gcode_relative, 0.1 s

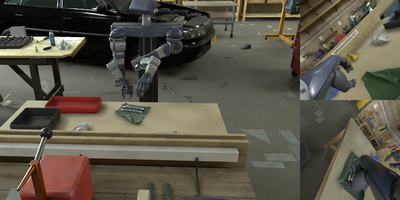R 345 -125 879, 25 -6 -97, 23 97 0, 15, tips 15 26 125, 15 68 125, 6 43 74, -10 40 66, -22 39 60. L 548 -5 988, 29 -10 -95, -89 34 -31, 27, tips 15 -26 124, 24 -68 125, 6 -68 125, -10 -41 66, -21 -39 60. Base. Camera 2229 151 1744, -90 -5 -43, -6 100 -1

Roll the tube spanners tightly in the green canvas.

T1 G91 G1 X0.0 Y0.0 Z0.0 A0.0 B0.0 C0.0 S14.5
T2 G91 G1 X-2.9 Y-0.3 Z-5.3
